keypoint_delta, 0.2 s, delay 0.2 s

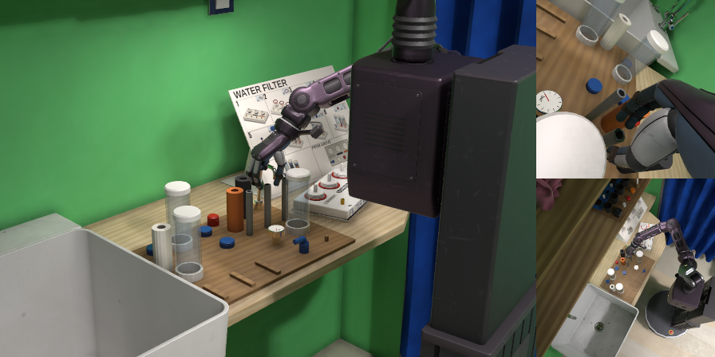R -2 611 1545, 0 100 0, -92 0 -39, 29, tips 12 18 104, 20 60 105, 5 60 105, -8 34 56, -18 33 50. Base. Camera 733, 0 36 93, 100 0 0

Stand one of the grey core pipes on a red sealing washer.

R500508500504500501496500498t500500500i500500500m500500500l500500500
